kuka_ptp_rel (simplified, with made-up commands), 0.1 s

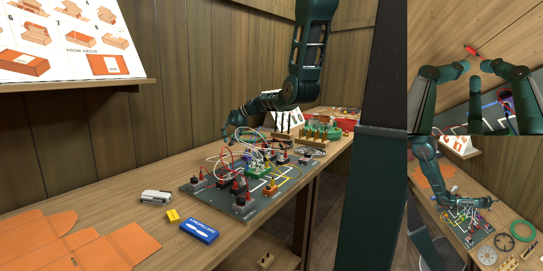R joints 33 1 81 59 -54 100, 470 -117 79, 34 9 -93, -87 -34 -35, 18, tips 0 -17 153, 15 9 152, -15 9 152. Torso joints 825. Base. Camera -173 690 396, 69 -68 -27, -71 -71 -3

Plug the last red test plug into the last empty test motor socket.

PTP_REL {A1 -0.04, A2 0.19, A3 -0.40, A4 -0.11, A5 0.07, A6 0.32}
